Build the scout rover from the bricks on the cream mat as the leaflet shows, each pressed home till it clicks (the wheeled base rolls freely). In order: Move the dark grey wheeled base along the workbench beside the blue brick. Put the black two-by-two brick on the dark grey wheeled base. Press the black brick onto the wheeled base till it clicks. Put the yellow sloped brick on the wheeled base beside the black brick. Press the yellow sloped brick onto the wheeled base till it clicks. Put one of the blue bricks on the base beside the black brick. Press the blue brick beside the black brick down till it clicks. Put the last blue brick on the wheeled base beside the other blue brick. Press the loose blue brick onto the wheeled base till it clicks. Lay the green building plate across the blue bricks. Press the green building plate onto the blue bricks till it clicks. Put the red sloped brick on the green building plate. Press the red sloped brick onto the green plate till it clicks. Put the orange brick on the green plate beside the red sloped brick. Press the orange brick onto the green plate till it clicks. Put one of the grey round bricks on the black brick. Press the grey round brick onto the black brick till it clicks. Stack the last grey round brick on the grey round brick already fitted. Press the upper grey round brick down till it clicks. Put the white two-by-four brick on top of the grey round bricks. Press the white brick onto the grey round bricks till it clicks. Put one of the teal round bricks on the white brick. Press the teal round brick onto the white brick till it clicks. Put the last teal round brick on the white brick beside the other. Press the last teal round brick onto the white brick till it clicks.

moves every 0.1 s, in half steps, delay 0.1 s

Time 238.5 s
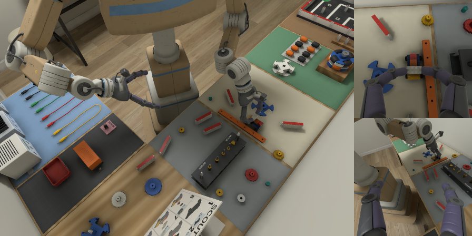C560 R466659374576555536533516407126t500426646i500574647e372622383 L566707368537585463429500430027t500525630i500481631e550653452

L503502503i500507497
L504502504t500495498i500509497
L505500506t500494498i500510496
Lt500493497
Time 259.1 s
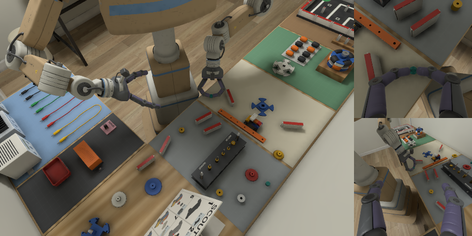C560 R466658374576555536533516407126t500426646i500574647e372621383 L526709400493587451401499513011t500515629i500487630e580645473

L545466463500526500500t500496498i500507497e530484488
L549476465501524501500t500495498i500508496e525486474
L561484451501530501500t500494497i500509495e533478450
L573492438503536500500t500493496i500510494e541468432
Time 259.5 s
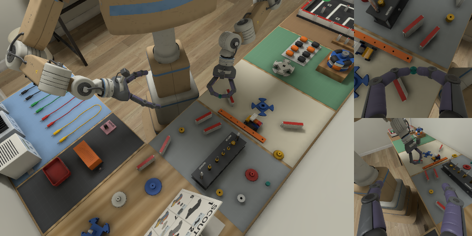C560 R466658374576555536533516407126t500426646i500574647e372622383 L536702391484586452405500532011t500515630i500487630e587641468

L582492429503540500500i500511494
L585492427503540500500t500493496i500512494
L578494431501538501500
L569498439501534501500
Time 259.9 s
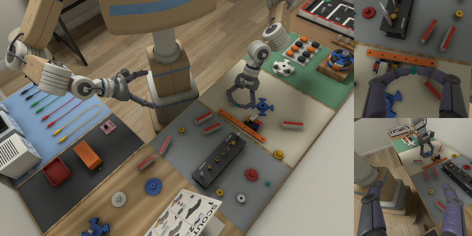C560 R466659374575555536533516407126t500426646i500574647e372622383 L553701375471587460419500559011t500514629i500488630e593633452

L550504457500524500500
L526512476500514500500t500493497i500511494
L513510488t500495498i500508496
L504502499t500497499i500505498
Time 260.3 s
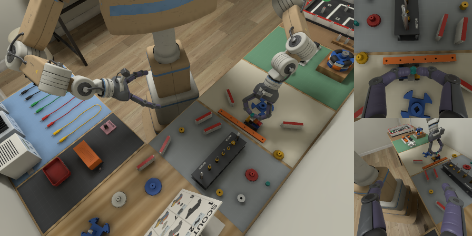C560 R466659374575555536533516407126t500426646i500574647e372622383 L563703367464587466430499571010t500514629i500488630e593629443

hold
hold
L499498501499500499500
L497500503
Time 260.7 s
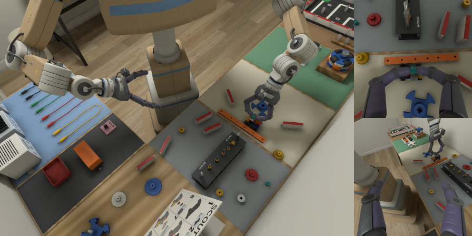C560 R466659374575555536533516407126t500426646i500574647e372622383 L563703366464587466430499571011t500515630i500487631e593630443

L497502503
L499502501
L499502501
L500500503
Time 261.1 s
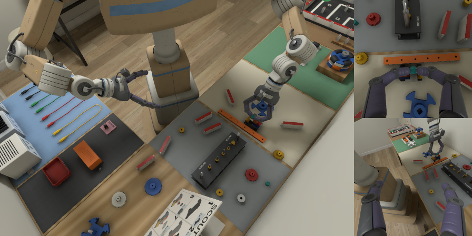C560 R466659374575555536533516407126t500426646i500574647e372622383 L563704366464587465430499571011t500515630i500487631e593630443

L501500504
L501498504
L501498504
L501498504
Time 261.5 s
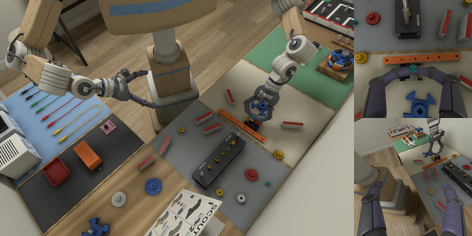C560 R466659374575555536533516407126t500426646i500574647e372622383 L563705367465587465430500571010t500515630i500488630e593630443

hold
hold
L500496503
L499494501t500499500i500502500
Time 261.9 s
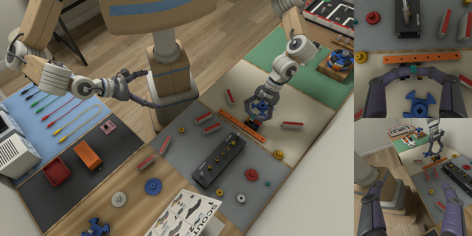C560 R466659374575555536533516407126t500426646i500574647e372622383 L563705367465587465430499571010t500515630i500488630e593630444

Lt500501500i500499500
L499494501t500503500i500497500
L499482501t500504500i500496499
L500472503
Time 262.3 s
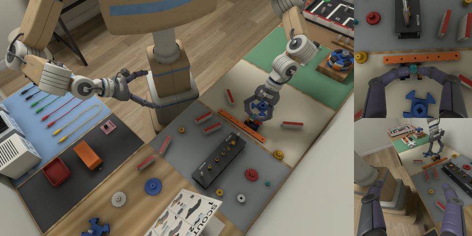C560 R466659374575555536533516407126t500426646i500574647e372622383 L563704367465587466430499571015t500517630i500486631e593630444

L500480503t500501500i500497500
hold
L499496501
hold
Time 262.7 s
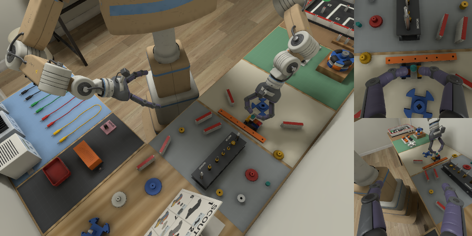C560 R466659374575555536533516407126t500426646i500574647e372622383 L563701367465587465430500571020t500518630i500482630e594629444

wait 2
L497496500t500502500i500498500
L494494497499502499500
Lt500501500
hold
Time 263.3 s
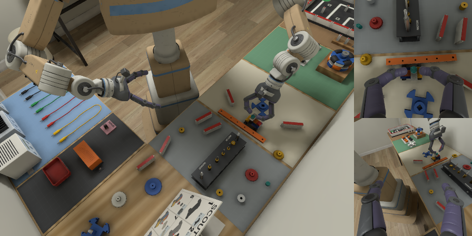C560 R466659374575555536533516407126t500426646i500574647e372622383 L563700366465587465430500572023t500520630i500481630e594629443

hold
L499504501
L499512501
L500514503
L498512504
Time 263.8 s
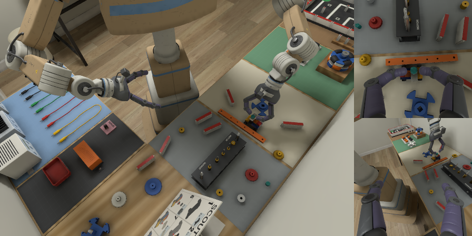C560 R466659374575555536533516407126t500426646i500574647e372622383 L563703366465587465430500572023t500520630i500481630e593630443

L497506503499500501500
L499500501
L501498501500500500500
hold
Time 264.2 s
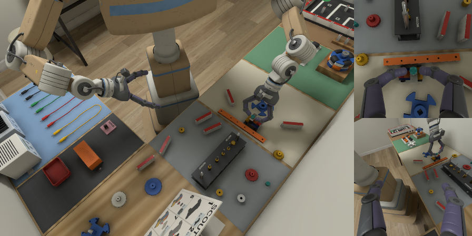C560 R466659374575555536533516407126t500426646i500574647e372622383 L563704366464587465430500572023t500520630i500481630e593630443

L499496501
Lt500494500i500505500
hold
Li500505500
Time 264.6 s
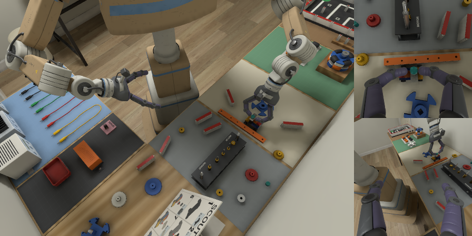C560 R466659374575555536533516407126t500426646i500574647e372622383 L563704366464587465430500572015t500516630i500484631e593630443

Lt500497500i500505500
Lt500502499i500502499
Lt500500498i500504497
Lt500498498i500505497
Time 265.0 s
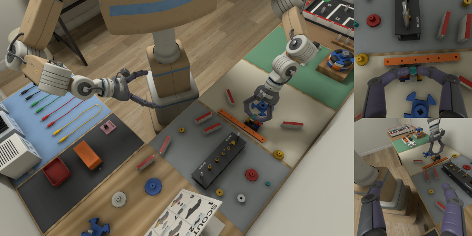C560 R466659374575555536533516407126t500426646i500574647e372622383 L563704366464587465430500572013t500516629i500486630e593630443

Li500504498
Lt500496499i500504499
hold
Li500505498
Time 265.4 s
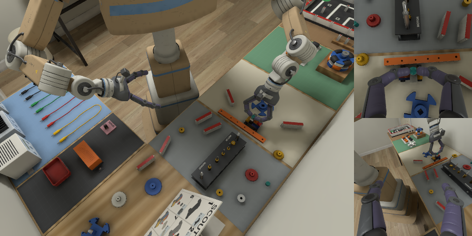C560 R466659374575555536533516407126t500426646i500574647e372622383 L563704366464587465430500572012t500514629i500486630e593630443

Li500506498
L500496503
L500494503
L499492501
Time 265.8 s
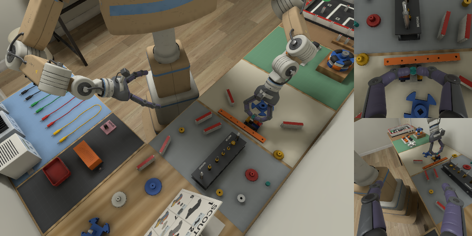C560 R466659374575555536533516407126t500426646i500574647e372622383 L563704366464587465430500572011t500515630i500487630e593630443

hold
hold
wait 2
L500498503500504500500
L501498504500506500500
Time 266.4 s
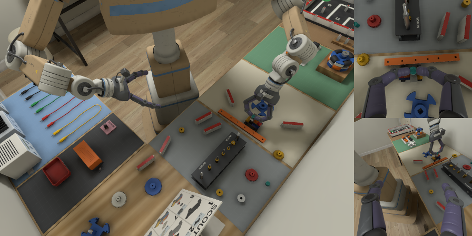C560 R466659374575555536533516407126t500426646i500574647e372622383 L563703366464587466431500572011t500515630i500487630e593630443

hold
L500498503
L500500503
L499502501
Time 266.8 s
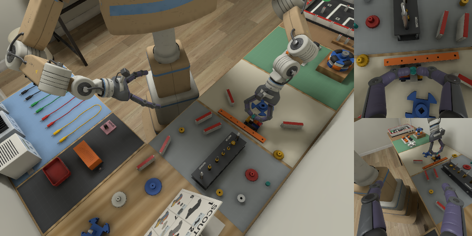C560 R466659374575555536533516407126t500426646i500574647e372622383 L563703366463587466432500574011t500515630i500487630e593629442

L499502501
L500500503
hold
L501500504
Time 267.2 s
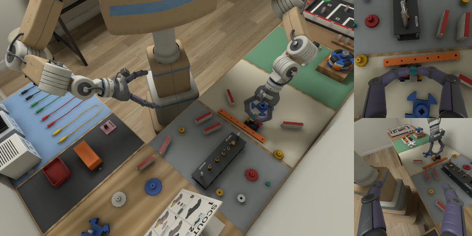C560 R466659374575555536533516407126t500426646i500574647e372622383 L563704366463587466432500574011t500515630i500487630e593630442

L501500504
L503498506
hold
hold
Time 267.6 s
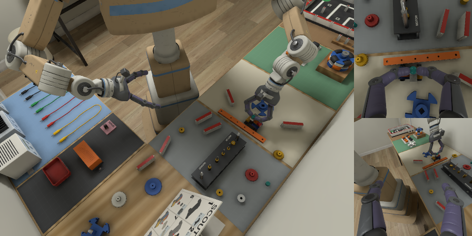C560 R466659374575555536533516407126t500426646i500574647e372622383 L563704367463587466432500574011t500515630i500487630e593629443

hold
L499498501i500505498
L499496501t500499499i500502499
Lt500501500i500499500
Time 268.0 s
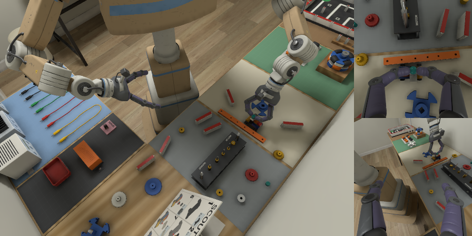C560 R466659374575555536533516407126t500426646i500574647e372622383 L563704367463587466432500574012t500515630i500487630e593629442

L500494503t500503500i500497500
L499484501t500503500i500497500
L499474501
L500478503i500498500
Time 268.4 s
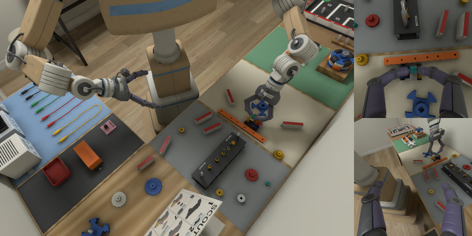C560 R466659374575555536533516407126t500426646i500574647e372622383 L563701367463587466432500573018t500518630i500484631e594629443

L500490503
hold
Li500499500
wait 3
L497496503
hold
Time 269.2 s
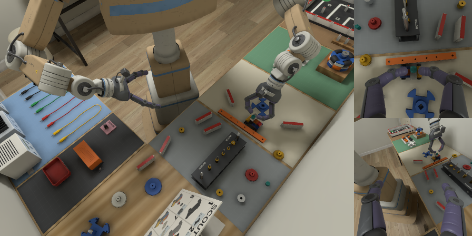C560 R466659374575555536533516407126t500426646i500574647e372622383 L563700367463587466432500573020t500518630i500482631e594628443

L499498501
hold
hold
Lt500495500i500505500
hold
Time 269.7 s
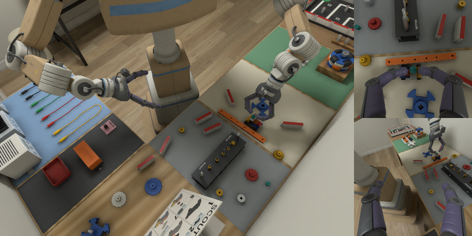C560 R466659374575555536533516407126t500426646i500574647e372622383 L563701367463587466432500573018t500517630i500483631e594629443

Li500505500
Lt500497501i500505500
Li500505500
L501498501t500497500i500505500
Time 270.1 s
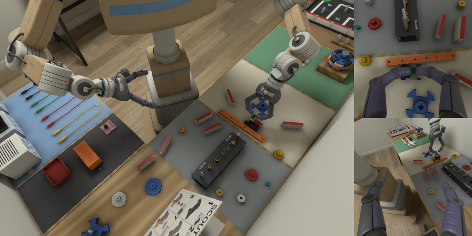C560 R466659374575555536533516407126t500426646i500574647e372622383 L563700367463587466432500573007t500512630i500489631e594629443

L501502501t500496500i500505500
L499506501t500496500i500505500
L497512503t500496500i500504500
L500514503t500496500
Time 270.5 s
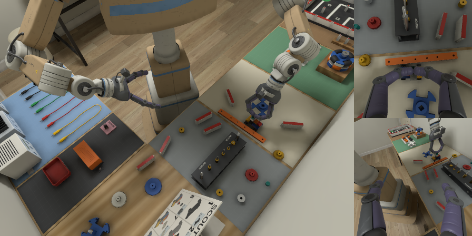C560 R466658374575555536533516407126t500426646i500574647e372622383 L563702366463587466432500573000t500508630i500494631e593629443

L498518504t500499499i500504498
L497522506t500494496i500512493
L498522507t500490493i500518488
Lt500489493i500519488
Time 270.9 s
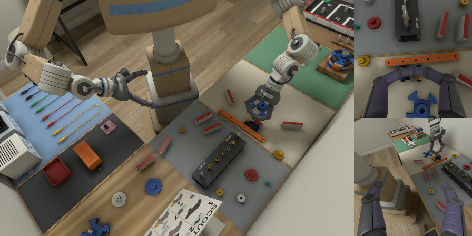C560 R466659374576555536533515407126t500426646i500574647e372622383 L563703366463586465432501573000t500507627i500495627e593629442

L503508509t500490495i500518490
L501496510
L503486509
L503480506i500517488
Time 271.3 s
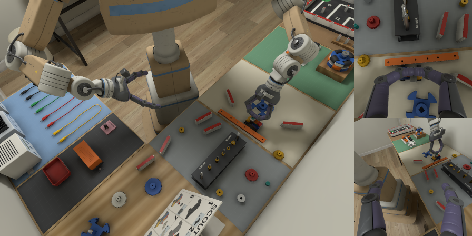C560 R466659374575555536533516407126t500426646i500574647e372622383 L563701366464587466432500573000t500507628i500497629e593629442

L500482503t500489493i500518488
hold
hold
Li500518487
L500494503
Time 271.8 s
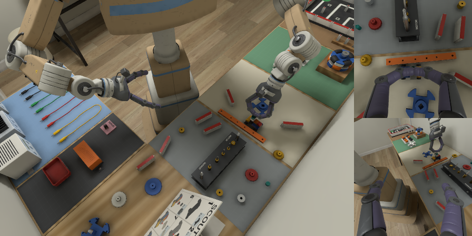C560 R466659374575555536533516407126t500426646i500574647e372622383 L563700366463587466432500573000t500507629i500497629e594628443

L506484503500498500500t500494495i500510492
L514476503500492500500t500507501i500494499
L520480504500476500500t500515502i500482501
L524488505500460500500t500515503i500481502
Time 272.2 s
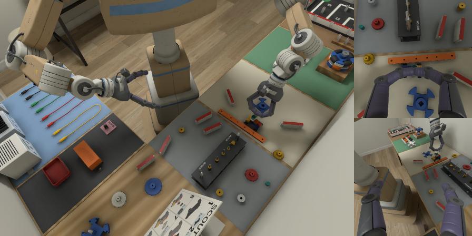C560 R466659374575555536533516407126t500426646i500574647e372622383 L566697367466587463426500567006t500514629i500491628e596628445

L532494505500448500500i500486502
L534496507499442501500t500504500e506510538
L532498505499442499500t500501499
L534500504499440499500t500500499
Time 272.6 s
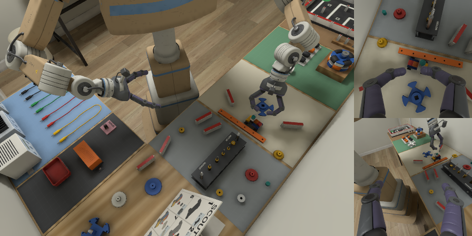C560 R466659374575555536533516407126t500426646i500574647e372622383 L573696367481587454407500537029t500523631i500478631e597630454

L534502504500440500500t500499499i500501500
L531502504500442500500t500499500e471532516
L532502503499442499500t500499500e450546514
L532502503499442499500e439550510
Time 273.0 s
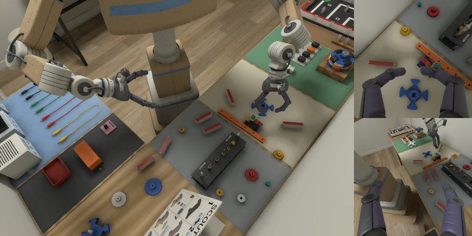C560 R466658374575555536533516407126t500426646i500574647e372622383 L581697367503587450400499493028t500523630i500478631e591637458

L532504503499442499500e435550506
L532504503500442497500e439540499
L534504504501440499500e449528492
L532502503501440499500e468514483
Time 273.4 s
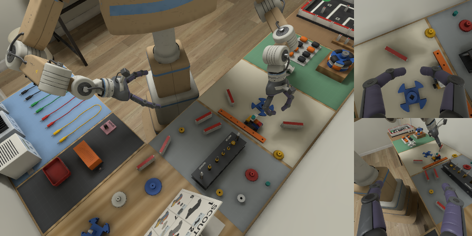C560 R466658374575555536533516407126t500426646i500574647e372621383 L590699368526587458416499446027t500522630i500479630e578646459

L534502501500440497500e484504474
L534502501500442497500e496496466
L531502501499446499500e499492457
L530500500499454499500e497490456
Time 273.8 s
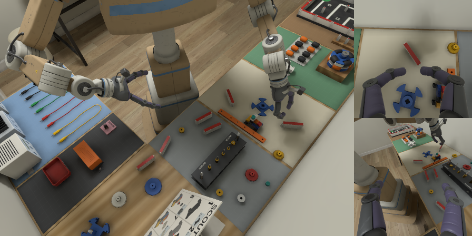C560 R466659374575555536533516407126t500426646i500574647e372622383 L598700369542587474448500415027t500522630i500479630e575646452

L527500500500466497500e496490463
L523500501500478497500e495494472
L513500502499488499500
L504498502
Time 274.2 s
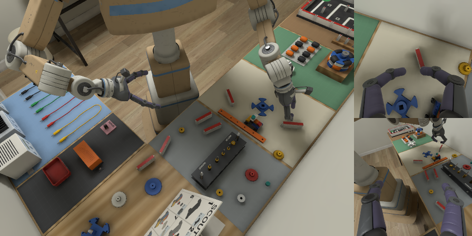C560 R466659374575555536533516407126t500426646i500574647e372622383 L603701369546587482464500407027t500522630i500479630e574645447

hold
hold
B501500499
B506497491
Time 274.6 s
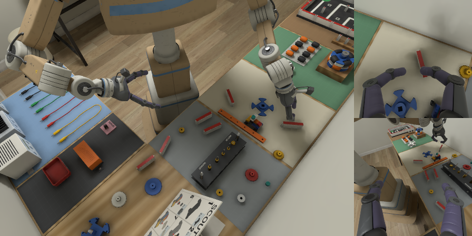C560 R466658374576555536533516407126t500426646i500574647e372622383 L603700368547587482465500406027t500522630i500479630e574645447

B515491476
B524485460
B531481449
L496496499501500499500 B534480445
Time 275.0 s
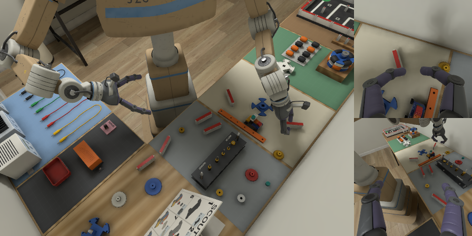C560 R451659363580555526520516403126t500426646i500574647e361621384 L587701339544587476452500412027t500522630i500479630e569645425

B534480445
B529482452
B521487465
B513493479
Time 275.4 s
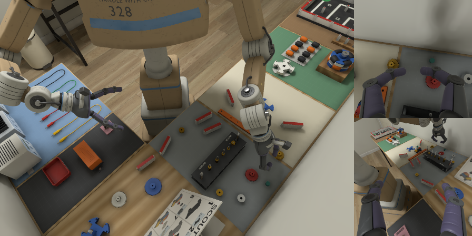C560 R436659354582555516509516402126t500426646i500574647e347622387 L568700315541587471442500418027t500522630i500479630e560645398

hold
hold
hold
hold
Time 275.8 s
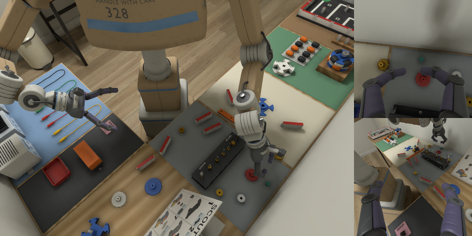C560 R436658355582555515507515401126t500426646i500574647e346622388 L567700313541587471441500419027t500522630i500479630e559645396

hold
L502506489
L508516476
L512530462
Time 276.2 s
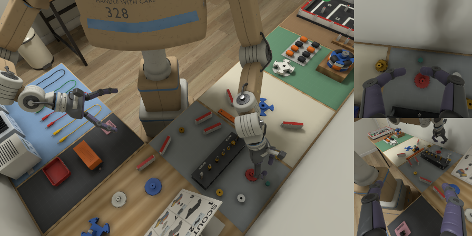C560 R435658354582555515507516401126t500426646i500574647e347622387 L568704309541587471441500419027t500522630i500479630e557644393

L513542456
L507538469
L502530485
L502516497
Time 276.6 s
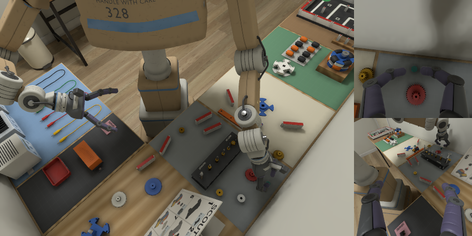C560 R435659354582555515507516402126t500426646i500574647e347622387 L569711303541587471441500419027t500522630i500479630e551641385

hold
hold
hold
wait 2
L501504503500502500500
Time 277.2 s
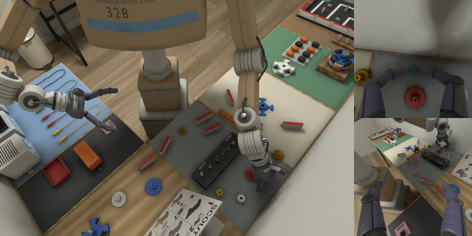C560 R435659354582555515507516402126t500426646i500574647e347622388 L569712303541587471441500419027t500522630i500479630e551641385

L501510503500506500500
L499516502500508500500
L501522503500506500500
L501520503
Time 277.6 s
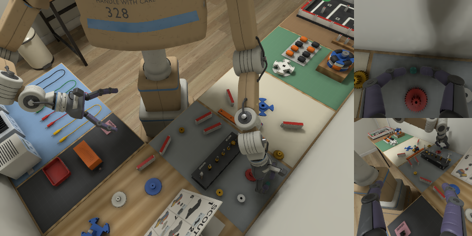C560 R435659354582555515507516401126t500426646i500574647e347622388 L569716303539587469438501422027t500522630i500479630e550641385

L501512503
L501504503
L501500503
hold
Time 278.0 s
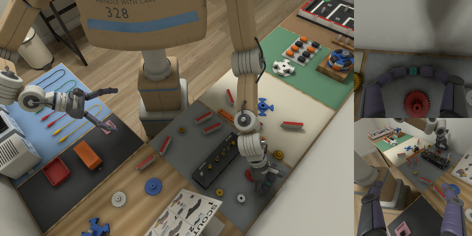C560 R435659354582555515507516401126t500426646i500574647e347622387 L569718303539587469438500422027t500522630i500479630e549641384

hold
Lt500496500i500505500
hold
hold
Lt500497501i500504501
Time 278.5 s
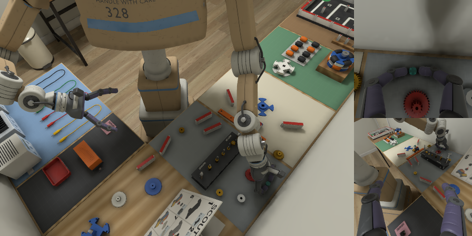C560 R435659354582555515507516402126t500426646i500574647e347622387 L569718302539587469437500422020t500519629i500482630e549641384

Li500504501
Lt500497500i500505500
Lt500497500i500505500
Lt500496500i500505500
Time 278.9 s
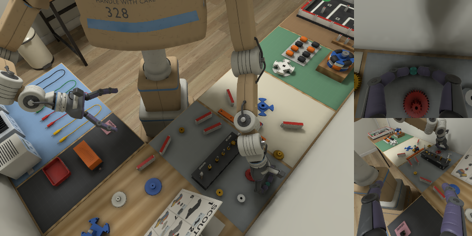C560 R435659354582555515507516402126t500426646i500574647e347622387 L569718302539587469437500422014t500516630i500486631e549641384

Lt500500499i500503498
Lt500497498i500507496
Lt500494496i500511493
hold
Lt500492497i500511495
